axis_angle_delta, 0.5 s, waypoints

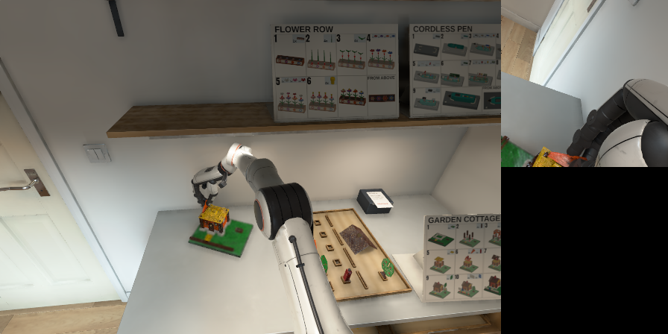R 805 274 153, 4 7 -100, 40 91 8, 0, tips 22 56 176, 34 75 178, 10 75 177, -14 61 80, -31 59 72. Base. Camera 32 150 823, 84 -7 -54, -9 -100 0

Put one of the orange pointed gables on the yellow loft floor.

position: 0.0 0.1 -0.4; rotation: 0.53 -0.24 0.81 0.8; thumb: 0.4 2.7 -1.1; index: -0.3 -1.1 -0.5; middle: -0.2 -1.3 -0.7; ring: 0.0 0.0 0.0; little: 0.1 0.0 0.0
base: 0.0 0.0 0.0
